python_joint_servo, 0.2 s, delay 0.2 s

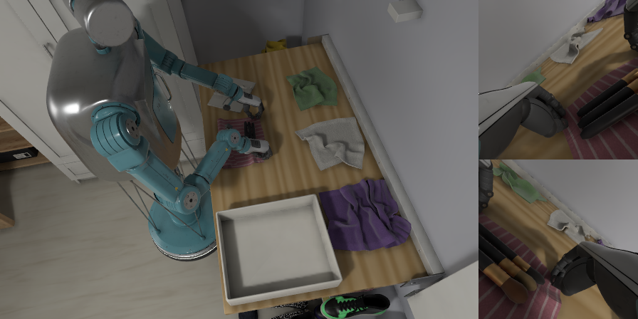R joints 18 16 -52 93 -11 -66 64, 435 -71 793, 5 7 -100, 99 -9 4, 0, tips 15 44 121, 20 56 124, 4 56 123. L joints 16 25 -41 95 4 -54 44, 454 142 794, 3 -9 -100, -100 8 -4, 6, tips 15 -37 123, 21 -59 125, 4 -58 125. Torso joints 390. Base. Camera 328 -798 1915, 1 55 -84, 98 -18 -11
right.servo_j([0.323, 0.272, -0.906, 1.631, -0.198, -1.160, 1.122])
right.gripper.move(0.000)
right.move_thumb(0.015, 0.044, 0.121)
right.move_index(0.020, 0.056, 0.124)
right.move_middle(0.004, 0.056, 0.123)
left.servo_j([0.273, 0.431, -0.724, 1.666, 0.064, -0.948, 0.775])
left.gripper.move(0.006)
left.move_thumb(0.015, -0.037, 0.123)
left.move_index(0.021, -0.059, 0.125)
left.move_middle(0.004, -0.058, 0.125)
torso.move(0.390)
base.move(0.000, 0.000, 0.000)

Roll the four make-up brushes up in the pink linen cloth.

right.servo_j([0.322, 0.270, -0.906, 1.624, -0.199, -1.154, 1.124])
right.move_thumb(0.016, 0.047, 0.121)
right.move_index(0.021, 0.052, 0.123)
right.move_middle(0.004, 0.054, 0.124)
left.servo_j([0.273, 0.430, -0.726, 1.657, 0.065, -0.943, 0.774])
left.gripper.move(0.000)
left.move_thumb(0.016, -0.043, 0.123)
left.move_index(0.021, -0.054, 0.124)
left.move_middle(0.004, -0.056, 0.125)
